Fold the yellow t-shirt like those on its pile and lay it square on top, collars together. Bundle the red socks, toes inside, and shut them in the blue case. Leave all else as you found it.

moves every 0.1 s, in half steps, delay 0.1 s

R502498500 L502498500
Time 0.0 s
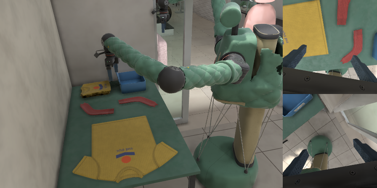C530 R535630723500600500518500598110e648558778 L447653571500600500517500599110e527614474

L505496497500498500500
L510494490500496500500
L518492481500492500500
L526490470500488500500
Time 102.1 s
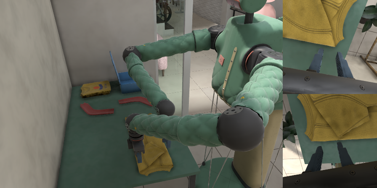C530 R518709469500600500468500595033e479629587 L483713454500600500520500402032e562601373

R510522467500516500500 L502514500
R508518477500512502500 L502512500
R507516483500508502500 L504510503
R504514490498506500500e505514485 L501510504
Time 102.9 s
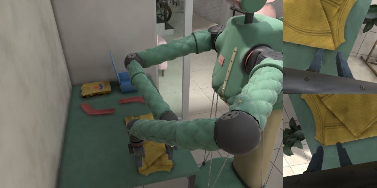C530 R520718462500600500479500598033e481635578 L483719454500600500520500402032e560604374

R504510499500502500500 L502506502
R502506500 L502504502
R502502500
hold
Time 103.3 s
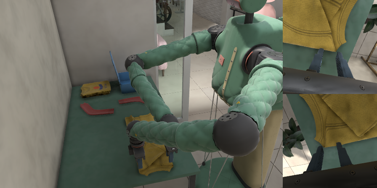C530 R520720461500600500480500598033e482637578 L483721454500600500520500402032e560605374

hold
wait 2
R500498502
L501496504
hold
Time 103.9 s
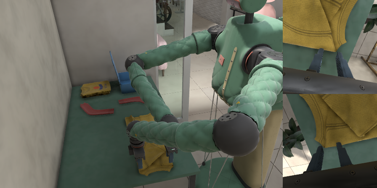C530 R520721461500600500480500598033e482637578 L483721454500600500520500402032e560605374

hold
hold
R502500502 L502500502
R502504502500502500500 L504504503
R501510504 L504510503e486508510
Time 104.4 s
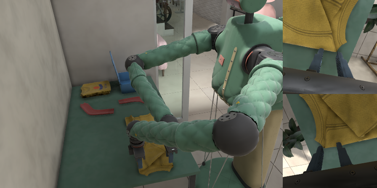C530 R520721461500600500480500598033e482637578 L483721454500600500520500402032e560606374

R501514504 L504514503
R501518504 L503516505
R503520505 L506520503502500500503
R503520505500500502500 L506518503
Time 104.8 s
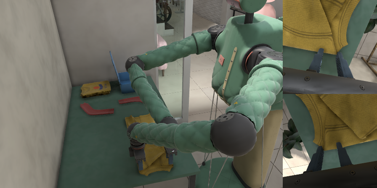C530 R520725462500600500481500598033e482640578 L483725454500600500520500402032e559607375

R503518505 L506516503
R501512504 L503512505
R501506504 L504506503500502500497
R502500502 L502500502
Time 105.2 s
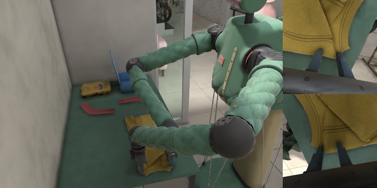C530 R520729462500600500481500598033e483642578 L484729455500600501519501402035e558609375

hold
hold
hold
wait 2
R502498502 L502498502
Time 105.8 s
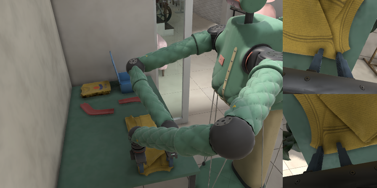C530 R520729462500600500481500598033e483642578 L484729455500600501519501402032e558609375

R502500502 L502500502498500500503
R502504502 L502502502
R502504502 L502502502
R502504502 L502502500500500500497
hold
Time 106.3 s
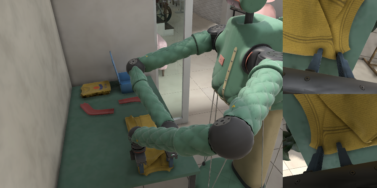C530 R521730462500600500481500598033e483643578 L484730455500600500519500402035e558610375

L502502502
hold
R502504502500500500497 L502502502500500500497
hold
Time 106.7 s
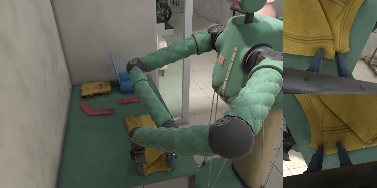C530 R521730462499600500481500598033e483643578 L484730455500600501519501402029e558610375

L502504502
hold
R502502502498500500497
hold
